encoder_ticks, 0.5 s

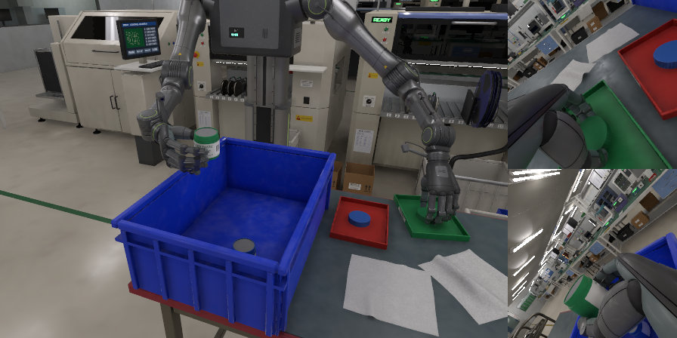R joints 54 -5 31 97 -43 -8, 817 160 1079, -13 99 -6, 99 13 -5, 54, tips 18 25 148, 24 97 149, 4 97 149, -15 92 145, -33 104 131. L joints -5 52 67 65 -36 -13, 467 743 800, 0 -1 -100, -98 -21 1, 57, tips 18 -24 148, 25 -97 149, 5 -99 149, -15 -91 145, -33 -94 130. Torso joints 883. Camera 1494 543 1402, -83 -32 -45, -36 93 0
2660,1986,2399,3147,1562,1952,54,18,25,148,24,97,149,4,97,149,-15,92,145,-33,104,131,1996,2643,2812,2785,1641,1895,57,18,-24,148,25,-97,149,5,-99,149,-15,-91,145,-33,-94,130,883

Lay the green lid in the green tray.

2659,1985,2401,3145,1563,1953,39,23,61,137,24,74,145,5,82,145,-15,92,145,-33,105,130,1996,2642,2811,2785,1640,1894,59,19,-22,148,25,-98,149,5,-100,149,-15,-92,145,-33,-95,130,883
